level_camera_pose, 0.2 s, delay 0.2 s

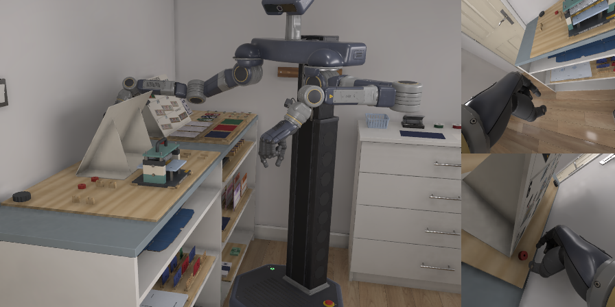R -514 497 2048, -25 97 5, -23 0 -97, 21, tips 15 22 124, 15 72 125, 6 43 74, -10 41 66, -22 39 60. L 133 426 1406, 1 100 0, 96 0 29, 12, tips 15 -28 124, 15 -66 126, 6 -44 74, -10 -40 66, -22 -39 59. Base. Camera 569, 0 27 96, 100 -1 0
R371624762475597505477500403021t500500500i500500500m500500500r500500500l500500500 L533606602501600500596500529012t500500500i500500500m500500500r500500500l500500500 B500500500

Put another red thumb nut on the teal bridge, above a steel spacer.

R371627762475597506477500403020 Lr500499499
